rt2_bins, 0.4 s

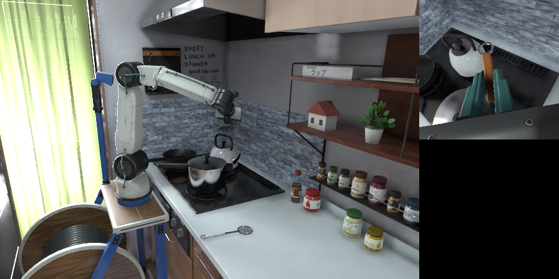R 697 -214 388, 57 58 -58, 70 -72 -4, 13. Camera -9 -1406 696, 42 86 -28, 90 -44 0

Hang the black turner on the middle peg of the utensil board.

0 128 204 158 145 122 149 255
